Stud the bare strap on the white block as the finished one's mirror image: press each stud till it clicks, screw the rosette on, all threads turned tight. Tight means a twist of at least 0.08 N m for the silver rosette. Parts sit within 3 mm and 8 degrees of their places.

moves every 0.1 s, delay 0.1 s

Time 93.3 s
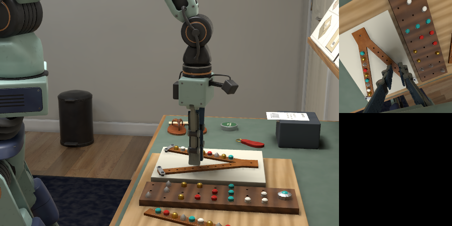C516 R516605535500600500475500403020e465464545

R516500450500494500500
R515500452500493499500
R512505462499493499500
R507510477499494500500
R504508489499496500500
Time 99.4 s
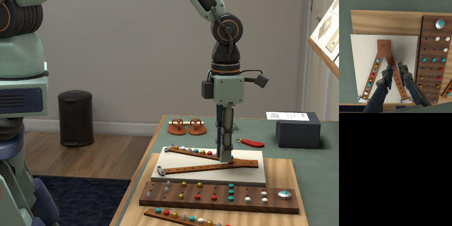C516 R526604540500600500514500401020e468468544

R464500468500508500500
R464500468500508500500
R464500469500508500500
R463500468500508501500
R465501470500508501500
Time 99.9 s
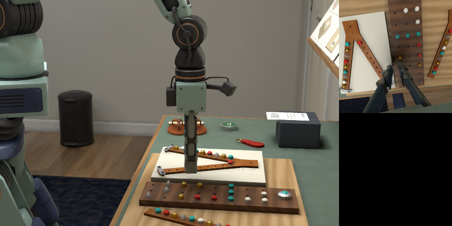C516 R507604523500600500498500400020e458462537

R472505476500508501500
R481509485500508500500
R491507492500505500500
hold
hold
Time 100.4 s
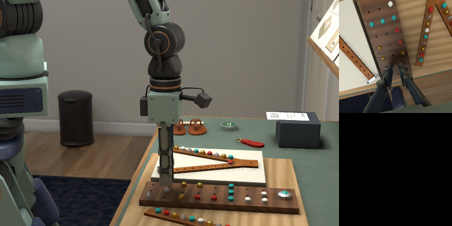C516 R498607515501600500488500401020e454462533

hold
R501507500
R501513500
R500513500
R500508500
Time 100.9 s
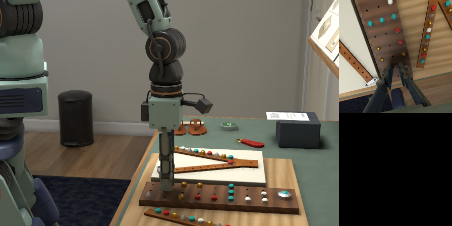C516 R498611515500600500488500401020e457464532

hold
hold
R500500500500500500480
hold
hold
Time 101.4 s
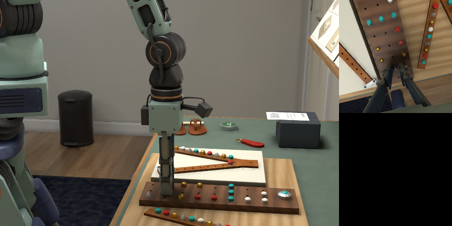C516 R498612515500600500488500401012e458465532

hold
hold
hold
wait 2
R500493500
R500486501500499500500
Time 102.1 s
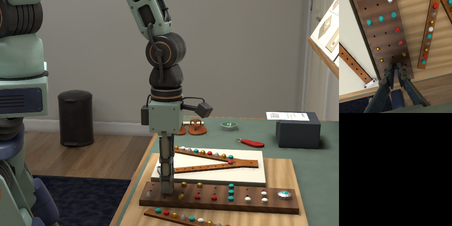C516 R498610515500600500488500401011e457464532

R503483503500496500500
R508485508500494501500
R519489517500492501500
R528494526500492500500
R532498530500492500500
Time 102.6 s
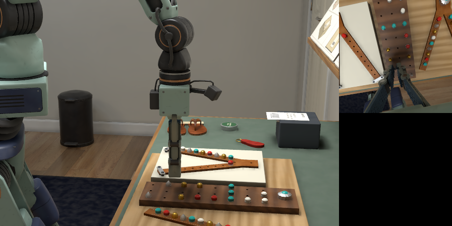C516 R506603522500600500499500400011e457461537

R532500531500492500500e515507510
R531500531500492499500e515508509
R532500530500492499500
R531500530500492500500
R531500529500492499500
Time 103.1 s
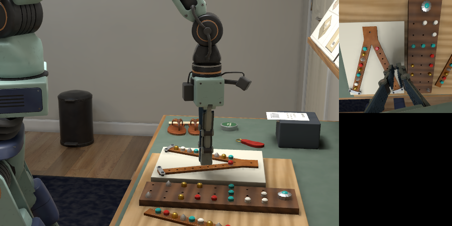C516 R523603538499600499514500401011e466466543

R525501524501492499500
R516502516501493500500
R509502508500495499500
R503501503500498499500
hold
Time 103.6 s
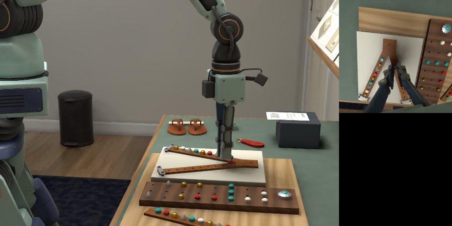C516 R531604546500600500525500403011e471469546

hold
R500505499
R500510499
R500511499
R500508500
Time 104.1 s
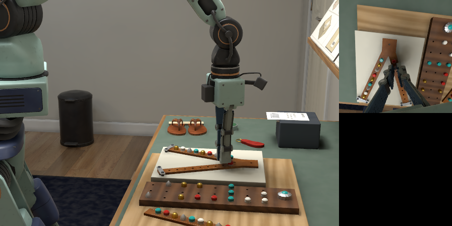C516 R531608546500600500524500403011e472471545

R500506500
R500507500
R500508500
R500510500
R500510500500500501500
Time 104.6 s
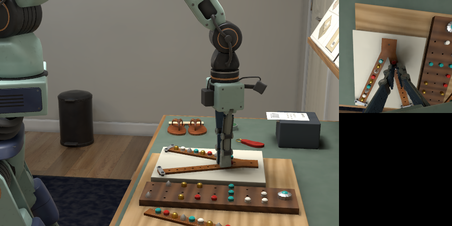C516 R531609546501600500524500403011e473472545

hold
hold
R499504500
R499500500500500500510
R499499500500500500509
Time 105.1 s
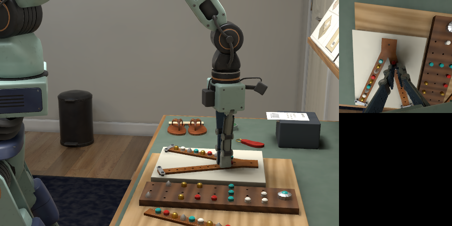C516 R531609546500600500524500403011e473473545

hold
R500500500
hold
hold
R500495500
R500489499500501500500
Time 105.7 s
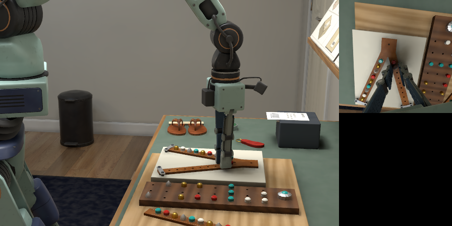C516 R531608546500600500524500403020e473472545

R497488496500505500500
R494491490500510500500
R486495476500512500500
R478498462500512500500
R474500455500512500500
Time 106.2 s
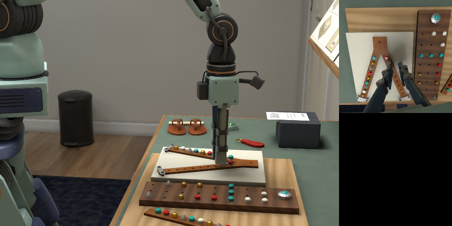C516 R525604536500600500508500400020e467467543

R475502458500512500500
R480507467500512500500
R487510478500511500500
R494508489500507501500
R498503497
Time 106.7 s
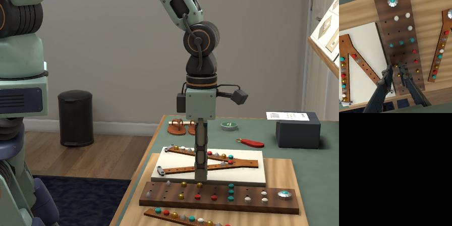C516 R516607521500600501488501401020e464468536

R500501500499501500500
hold
hold
R499505500
R499510500
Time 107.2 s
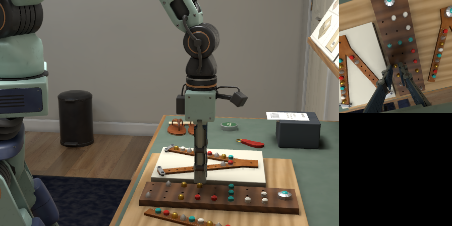C516 R516608521500600500488500401020e464468536

R500510500
R501507500
hold
hold
R500500500500500500480
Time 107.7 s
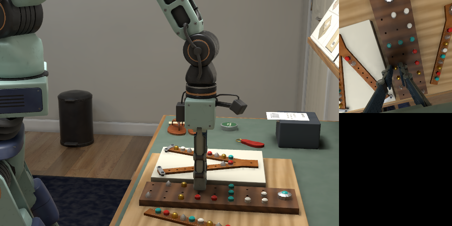C516 R516611521500600500488500401020e466470536

hold
hold
hold
hold
hold
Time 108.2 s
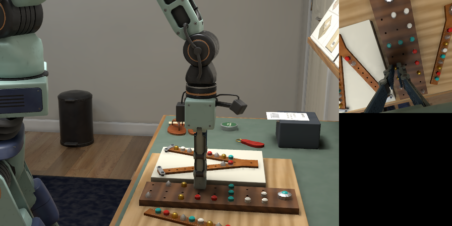C516 R516611521500600500488500401011e466470536

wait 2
R500493500
R500486501500499500500
R501483505500495500500
R505485511500490500500
R510489523500488501500
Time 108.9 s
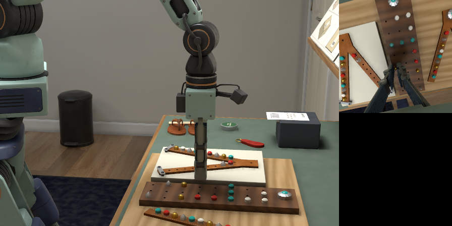C516 R517605523500600500495500400011e463466537

R515493534500488501500
R518497540500488500500
R517500540500488500500
R514502531501488500500e508504507
R510503522501489499500e506504502
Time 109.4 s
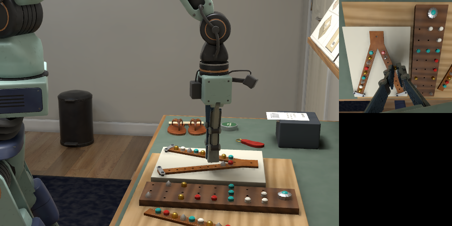C516 R524603541499600499516500401011e467466545

R505502510500493499500e503502500
R501500504e501501500
Re500501499
hold
R500501500
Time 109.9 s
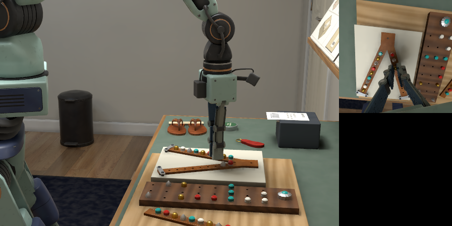C516 R526604545500600500524500403011e468467545

R500505500
R500510500
R500510500
R500508500
R500506500
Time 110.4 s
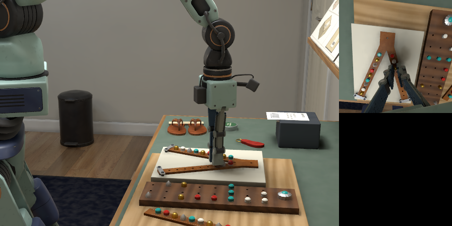C516 R526608545500600500524500403011e470469545

R500507500
R500507500
R500510500
hold
hold
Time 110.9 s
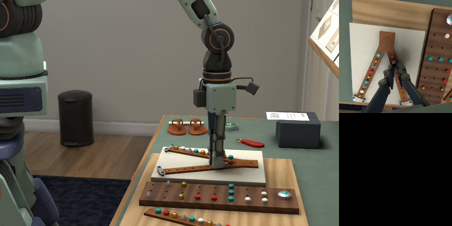C516 R526609545500600500524500403011e471470544

R500504500500500500500
R500500500500500500510
R499499500500500500509
hold
hold
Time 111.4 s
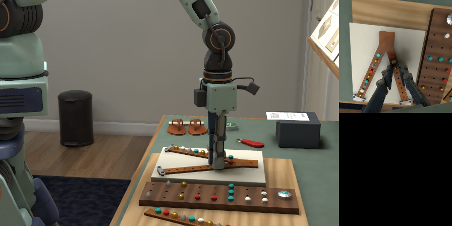C516 R526609545500600500524500403020e471470544

hold
hold
R501494500
R501489499500501500500
R502489496500504500500
R506492489500508500500
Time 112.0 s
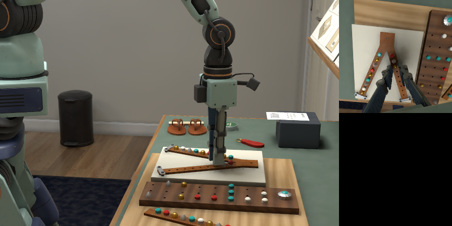C516 R526605544500600500522500402020e469468545

R516495474500509500500
R524499461500509500500
R529501454500510500500
R529500453500510500500
R528500454500510500500
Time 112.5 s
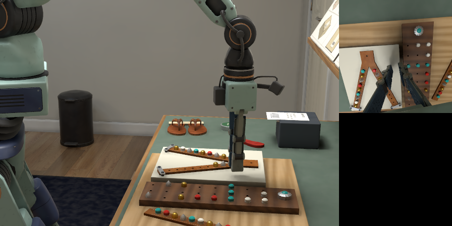C516 R537604527500600500505500400020e472474539

R526502455499510499500
R521507466499509499500
R514512478499509499500
R507510489
hold
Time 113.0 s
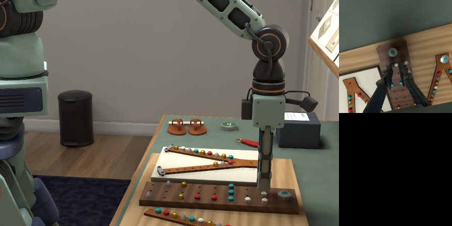C516 R548608509499600500488500401020e479490531

hold
R500499501500500500500
hold
hold
R500505500
